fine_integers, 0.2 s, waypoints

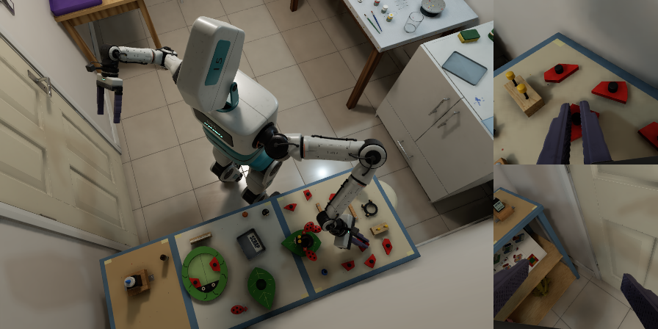R 368 -429 233, 68 34 -65, 12 -93 -36, 128. L 21 707 29, -31 69 -65, 91 42 0, 13. Base. Camera 458 495 1339, -26 -28 -92, -67 74 -3
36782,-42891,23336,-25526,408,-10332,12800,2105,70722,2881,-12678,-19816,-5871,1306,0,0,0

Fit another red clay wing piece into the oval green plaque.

36781,-42897,23336,-25524,408,-10332,12800,2407,70696,4681,-12863,-19724,-5956,25,-5,1,1
